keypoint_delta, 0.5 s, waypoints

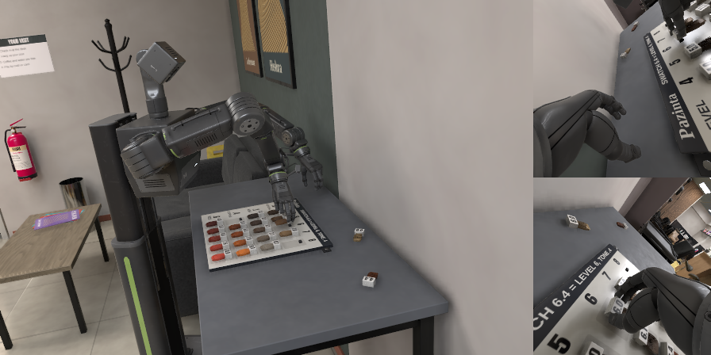R 10 568 1284, 0 100 0, 17 0 -99, 23, tips 13 21 104, 20 56 105, 6 56 105, -9 36 47, -18 35 43. L 109 551 1516, 0 100 0, -60 0 80, 52, tips 13 -7 105, 20 -71 105, 6 -71 105, -9 -34 55, -18 -32 50. Base. Camera 602, -4 31 95, 99 11 0

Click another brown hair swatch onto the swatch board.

R500505499502500485497500515t504530488i497484494m499486494r500499500l500500500 L500500500497500503503500496t500501500i500500500m500500500l500500500 B500500500
